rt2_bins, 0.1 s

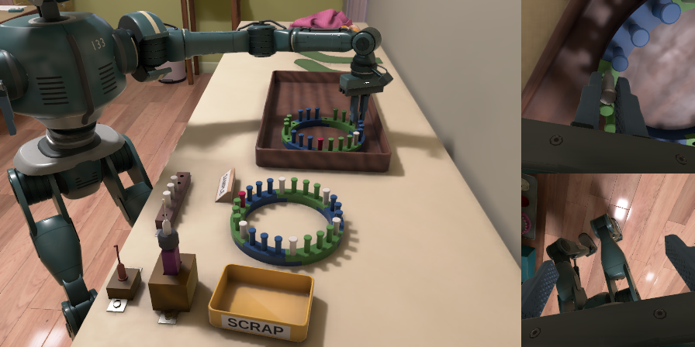R 294 -252 227, 0 0 -100, -28 -96 0, 110. L 466 621 64, 0 0 -100, -40 -92 0, 14. Base. Camera 1136 -317 554, -65 56 -52, 65 76 0

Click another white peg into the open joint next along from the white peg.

0 128 128 128 128 128 128 0 128 127 127 128 128 128 254 128 128 128
